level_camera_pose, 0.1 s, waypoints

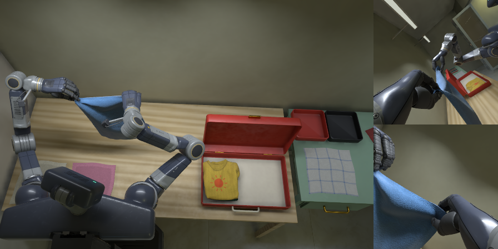R -221 1120 695, -8 88 46, -14 -47 87, 0, tips 15 44 122, 20 59 125, 4 55 124, -12 53 122, -27 54 109. L -455 1119 706, 61 79 -2, -79 61 3, 0, tips 20 -47 122, 22 -60 127, 4 -49 123, -12 -49 122, -28 -51 110. Base. Camera 2450, 2 89 46, 100 -3 0
R445780424492588546486453587000t500500500i500500500m500500500r500500500l500500500 L386780426561579498421561503000t500500500i500500500m500500500r500500500l500500500 B500500500

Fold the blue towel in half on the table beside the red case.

Rt503522488i500483493m501493497 L386780426562579497421562505000t499478488i498522491m501503498r500499500
